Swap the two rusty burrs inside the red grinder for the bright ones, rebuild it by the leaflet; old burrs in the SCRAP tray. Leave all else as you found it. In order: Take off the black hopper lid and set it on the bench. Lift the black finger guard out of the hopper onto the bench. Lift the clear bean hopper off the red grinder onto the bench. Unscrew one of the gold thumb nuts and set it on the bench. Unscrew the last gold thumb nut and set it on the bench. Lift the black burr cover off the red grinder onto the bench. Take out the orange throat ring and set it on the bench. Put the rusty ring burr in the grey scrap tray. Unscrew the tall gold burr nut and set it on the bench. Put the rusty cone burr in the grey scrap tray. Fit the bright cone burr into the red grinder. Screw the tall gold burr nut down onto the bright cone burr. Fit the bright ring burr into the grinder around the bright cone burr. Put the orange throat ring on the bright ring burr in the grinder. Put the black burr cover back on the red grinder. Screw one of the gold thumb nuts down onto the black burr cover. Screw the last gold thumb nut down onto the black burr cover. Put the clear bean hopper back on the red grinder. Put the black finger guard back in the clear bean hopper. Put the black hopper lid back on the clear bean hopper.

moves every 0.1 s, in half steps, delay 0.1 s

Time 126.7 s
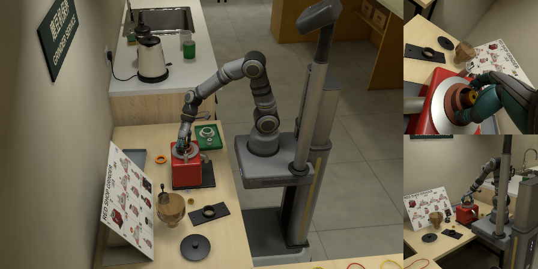C538 R477764570500600500451500413050t513508604i520570605m505571605e547670580

R499448501
R499428501
R497408503
R496394501500502500500
R474404505500508500500
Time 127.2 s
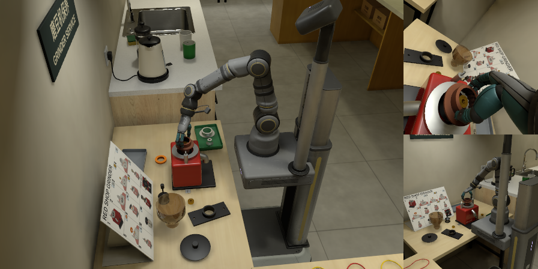C538 R477752570500600500451500413050t513508604i520570605m505571605e555668580

R440438509500516500500
R409488514500524500500
R392538516500530500500
R388572517500532500500
R388590517499532501500e391542492
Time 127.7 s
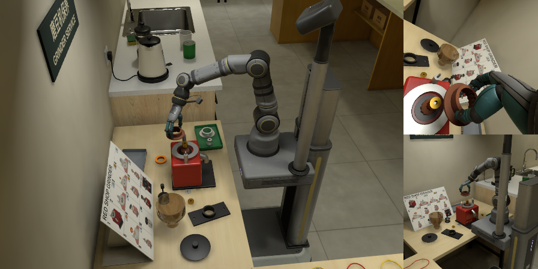C538 R463746572500600500439500420050t513508604i520570605m505571605e545671580

R389596519500532503500
R390596517500530503500
R390596517501530501500
R389596519501530501500
R389596519501532501500
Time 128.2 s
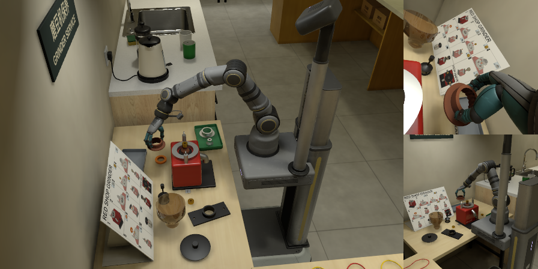C538 R440765576500600500424500435050t513508604i520570605m505571605e523683579

R390596517500532503500
R395594516500530503500
R400594516500528503500
R417586514501524501500
R440574512500518500500
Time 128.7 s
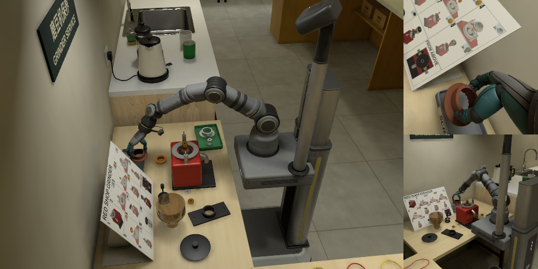C538 R418784579500600500412500453050t513508604i520570605m505571605e506704579

R466552507499512501500
R483528505
hold
hold
R500498500501500501500
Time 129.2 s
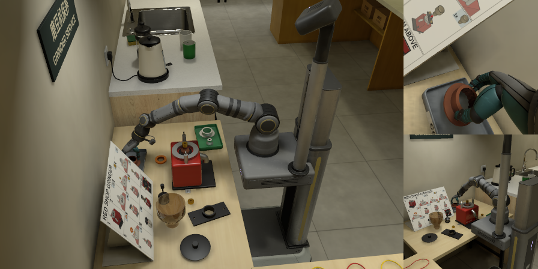C538 R412793580500600500409500459050t513508604i520570605m505571605e503711579

hold
hold
R503520503
R503540503
R503556503
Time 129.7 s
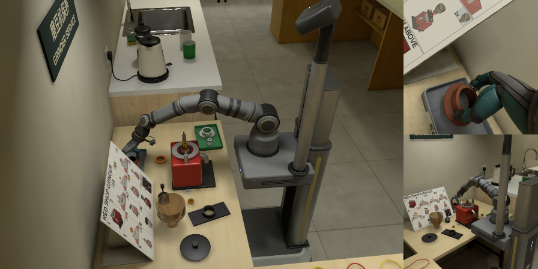C538 R412796580500600500409500459050t513508604i520570605m505571605e503713579

R501554501
R501536501
hold
Rt501536491m499481495
hold
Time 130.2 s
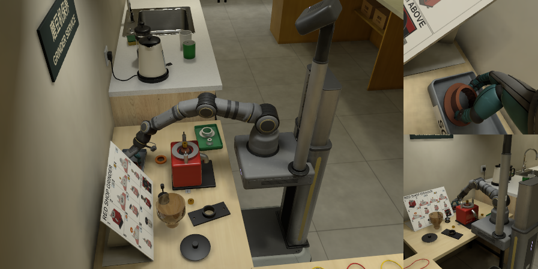C538 R412803580499600500409500459050t513508605i520570605m505571605e501717581

hold
Rt501519497i499490499m500490498
R500500500t501500500i501500500m501500500
R500498500t501499500i500501500m501501500
Rt501499500i500502500m501502500
R500496500t500499500i500502500m500502500
R500494500t500499500i500503500m500503500
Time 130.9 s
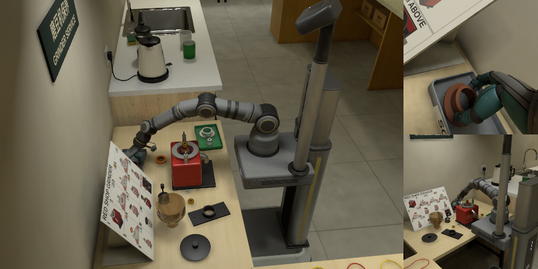C538 R412803580500600500409500459056t513505604i520573605m505573605e501717581

R500488500t500491499i500508500m500508500
R500480500t500489500i500510501m500512500
R500472500t500492500i500508500m500508500
R501468501i500502499m500502499
R501474501t500501500i500499499
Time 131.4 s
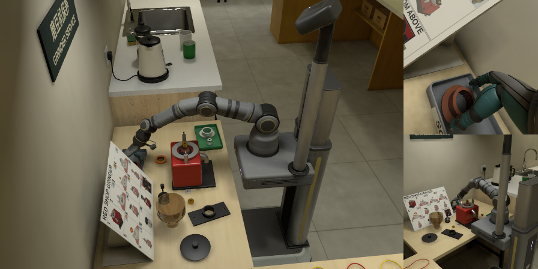C538 R412799580499600500409500459076t513495604i520582607m505584605e502714580

Ri500501499m500499500
Ri500502498
R499498501i500503498
Ri500503498e500502492
Ri500503498
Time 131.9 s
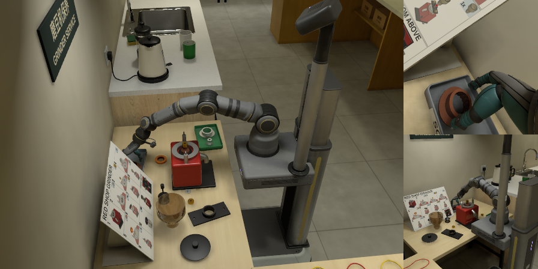C538 R412797581500600500409500459073t513496604i520579607m505583605e502713580

R500498500i500503498
Ri500504498
Ri500504498
Ri501504498
Ri501504498
R503498500i501503498
Ri500503498
Ri500503498
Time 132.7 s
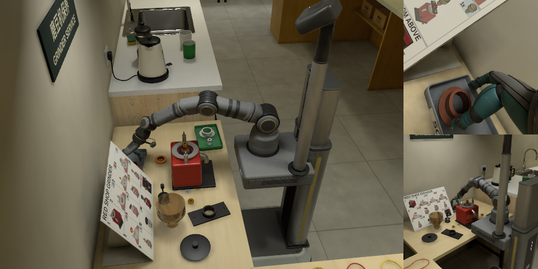C538 R412797580499600500409500459072t513496604i520579607m505583605e502713579

Ri500504498
Ri500504498
Ri500504498
Ri500504498
R501488501500502500500t500506500i500503498m500495500
R504466499500508500500t500512500i501497498m500489500
R516438499500526500500t500512500m500488500
R533414494500554500500t499511500i500497498m500488500
R553410492501580499500t499505500i500494499m500495500
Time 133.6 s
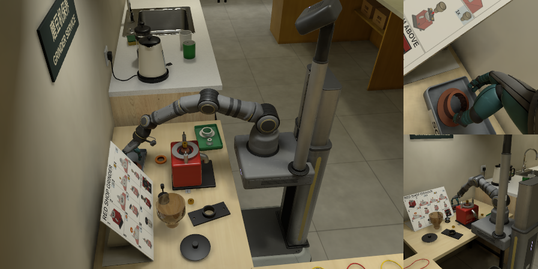C538 R413791580500600500406500466054t513507604i520576606m505572605e506705575

R566418488500600497500t500504500i500490500m500496500
R570434490499612499500t500504500i500498500
R571442491500616500500t501516498i500495500m500492498e577516319
R568446491501618501500t500501500m500499500e573558323
R568444491504618502500t501509498i500492499m500495499e566584345
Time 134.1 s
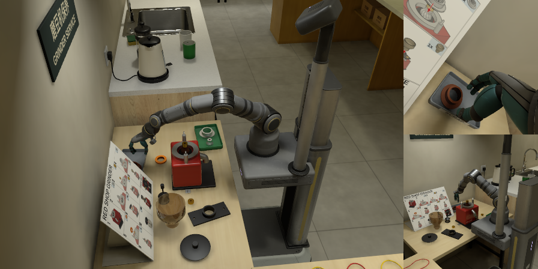C538 R427777578502600499407502536034t513519604i520568605m505563605e520698545

R568444488504618502500t500493501i500499500m500503501e551594382
R568446488504618502500
R570450487503618500500
R571454488503618500500
R573456490501618499500
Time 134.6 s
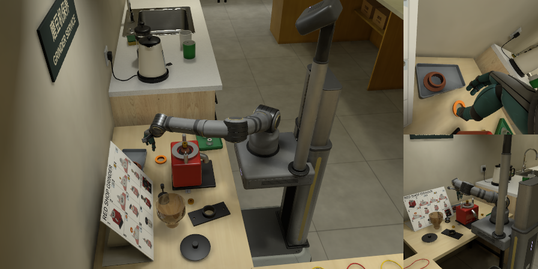C538 R441766576500600499463501593040t513514605i520566605m505565605e528713528

R571456491503618497500
R571454491502618496500e468516521
R571454491500616497500e467508526
R573456490500616497500e468496530
R573456490500616497500e475468537
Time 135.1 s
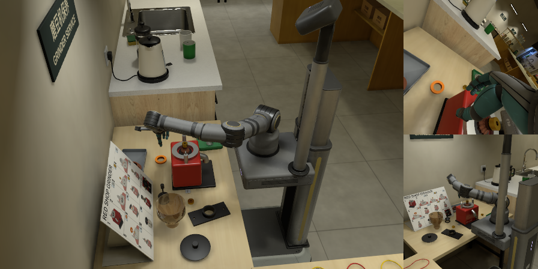C538 R455757574499600499544501590040t513513605i520566605m505566605e522716531

R573456490500618497500e483440546
R571458491500618497500e495408559
R571464491500616497500e507390570
R568472491500610497500e517394569
R558490492500594497500e519422550
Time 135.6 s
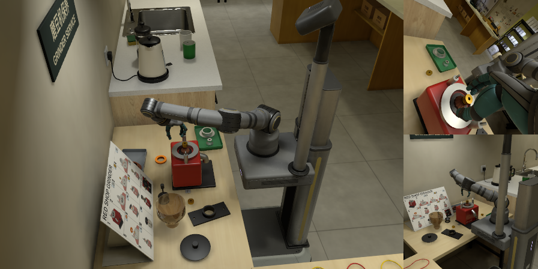C538 R470749571499600500596501529040t513513605i520566605m505566605e522699543

R544510495499570499500
R527522497499546499500
R513518499
hold
hold
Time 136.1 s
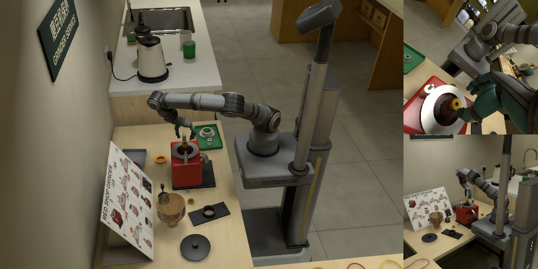C538 R477751570500600500599500488040t513513605i520566605m505566605e524693546

hold
R497518500t500504500i500497500m500497500
R494536500t500506500i500495500m500495500
R494550500t500506500i500495500m500495500
R496550501t500506500i500495500m500495500
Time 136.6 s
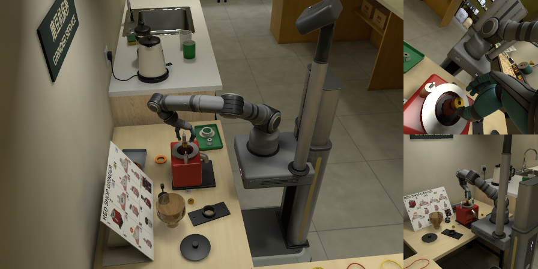C538 R477755570500600500599500488032t513518605i520562605m505561605e523695545

R499536501t500505500i500495500m500495500
Rt500505500i500495500m500495500
Rt500505500i500494500m500495500
R500500503t500500499i500494500m500495500
Ri500499500m500495500
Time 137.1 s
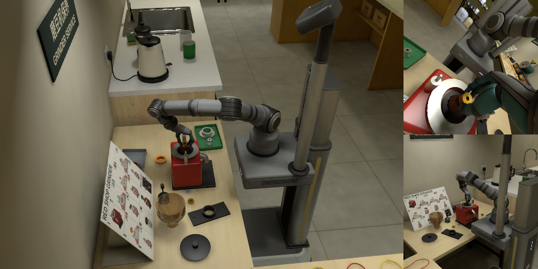C538 R477760570500600500599500488020t513522605i520555606m505554606e522697544

Rt500506498i500497499m500498499
Rt501516497i499494498m500496498
Rt501519495i499492497m500494496
R499500501501500499500m500493497
R501500501501498499500t501516495i499492498
R501498501500488500500
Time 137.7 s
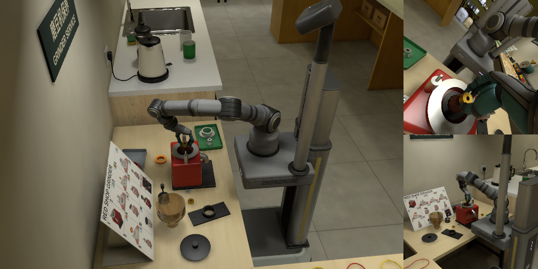C538 R477760570500600500599500488018t513524604i521554605m505554605e522697544

R501498501500474500500
R501498501500462500500t502518494i498491497m500492497
R500498503500452500500t502520493i498490496m499491496
R500498503500442500500t502522492i498489496m499490496
R500498503500430500500
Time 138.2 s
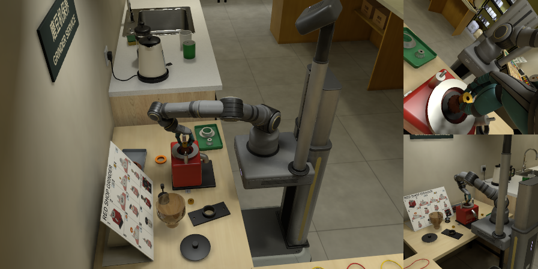C538 R477760570500600500599500514017t513524604i520554605m505554605e524696543

R501498501500414500500
R500498503500398500500
R500498503500380500500
R500498503500364500500
R500498503500354500500e606438502
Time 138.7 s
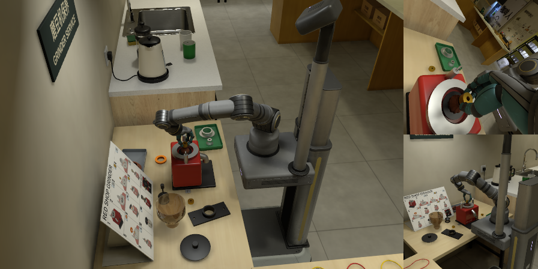C538 R477760570500600500564500577017t513524604i521554605m504553605e536689539

R497498503501348499500
R497498503503348500500
R497496503501348501500
R497496503501356501500
R496498501500364500500e566442618
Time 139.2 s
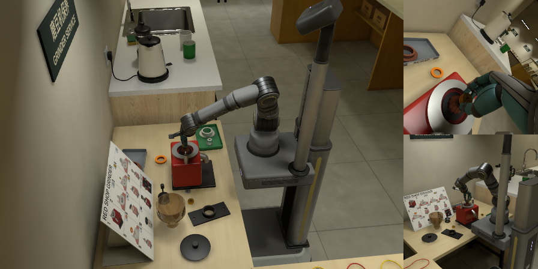C538 R477760570500600500463500593017t513524605i520553605m504553605e557674550

R497502500499372499500e558464588
R497502500499378499500e549480561
R497498500500384500500e539486551
R497498500501406501500
R496498501500428503500
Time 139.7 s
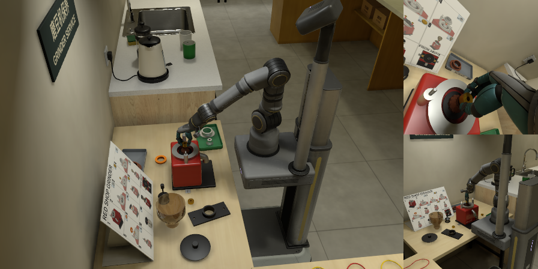C538 R477760570501600500405501533017t513524604i521553605m504553605e567669565

R496498501501446501500e501494545
R497498500500452500500
R497500500500454500500
R497500500500454500500
R497500500500450500500
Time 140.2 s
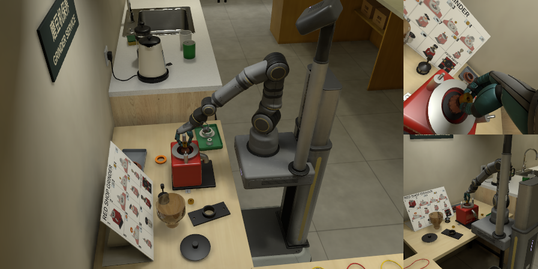C538 R477760570500600500400500497017t513524604i521553605m504553605e566668572

R497498500500438500500
R497498500500426500500
R497498500499416501500
R496500498499398501500
R496500498499378501500e425510584
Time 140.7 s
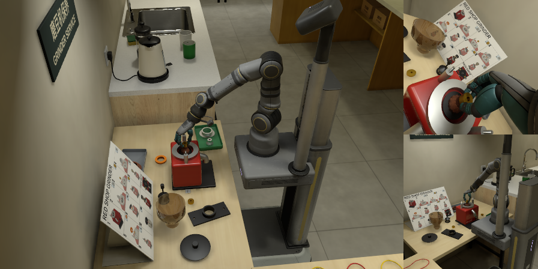C538 R477760570501600500414501448017t513524604i521553605m504553605e560668576

R497500497500358500500e415524629
R499496499499350501500
R499496499499346501500t504523492
R500498500499346501500
R499498501500346500500
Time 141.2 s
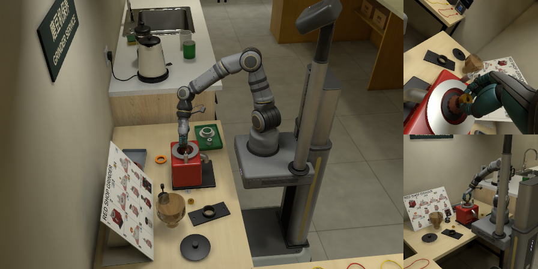C538 R477760570500600500500500400017t514523605i520552605m504552605e542676602

R499498501500346500500
R499498501503346500500
R500500503503346500500e410562483
R501500501503346500500
R500498503503348500500e439544467
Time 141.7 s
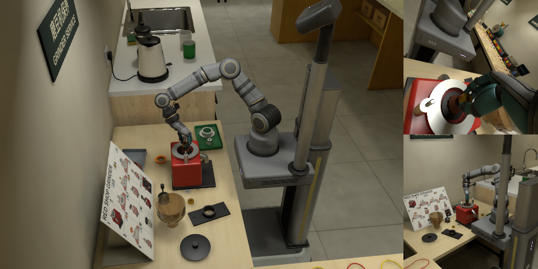C538 R477760570500600499589500454017t515524605i521553605m504552605e522691605

R499498501503362500500t501523492m501492496
R499498501501382501500
R499498501501418501500
R498498504500454500500
hold
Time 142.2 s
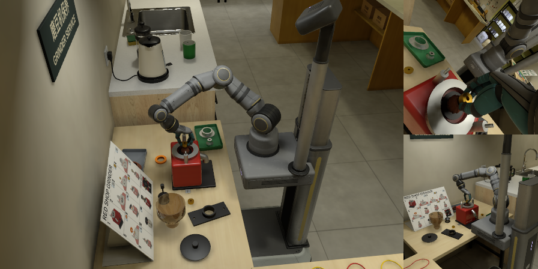C538 R477760570500600500596500529017t514524605i521554605m505553605e516695601

hold
hold
R500498503501502501500t501520493
R500496503501512501500t500509498i499495499m500496499
R500490503501552501500t500499500i500501500m500501500e510492507
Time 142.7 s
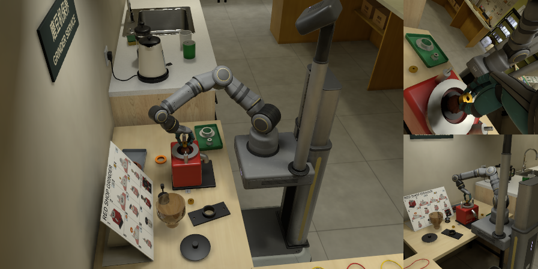C538 R477760570500600500596500530018t513524605i521554605m506554605e516695601

R499484501500598500500e519488521
R499480501500632500500t501499500i500502500m500502500e536480532
R499480501500646500500t501499500i500502500m500502500e552470542
R500484500500650500500t501497500i500504500m500503500e568458541
R499490499499652499500t500495500i500505500m500505500e584446534
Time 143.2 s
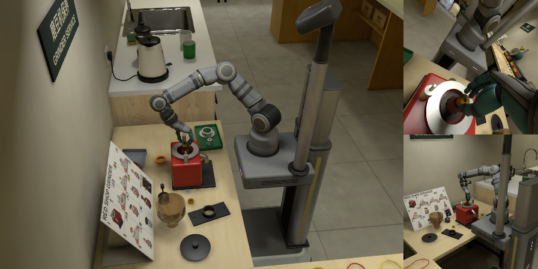C538 R477757570500600501586501449024t513521605i521557605m506557606e524691607

R500496500497652500500i499504500e597438519
R499498501497652500500t499498500
R499500501500650500500e613424466
R497500500500648500500
R499500501500636500500e598428403
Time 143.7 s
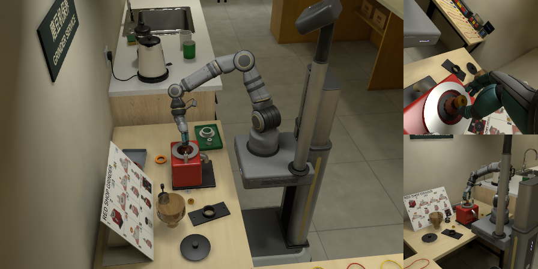C538 R476756570500600500496500400031t513517605i520561605m506561606e545677605

R499500501499622501500
R501504501500610500500
R501506501499606499500e546480291
R499508501499606499500
R496500501500612500500e550532304
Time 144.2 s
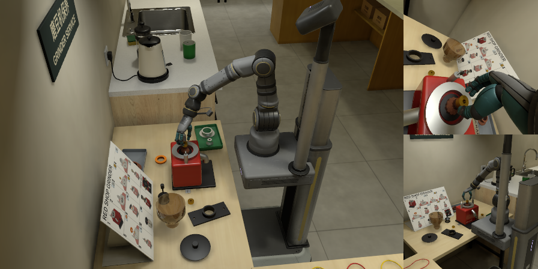C538 R477757570501600500424501435031t513517605i520561605m506561606e558668570

R496494501501624501500
R499496501501636501500
R497496500500642503500
R497498500500644503500
R497500503501646501500
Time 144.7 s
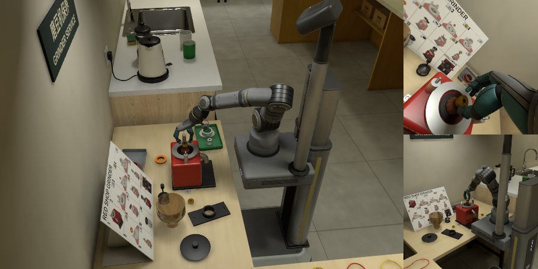C538 R477756570501600499403501523031t513517605i520561605m506561606e568688531

R497502503501650501500
R498502504501654501500
R498502504501654501500e415642459
R500502506501654501500
R500502506500652500500
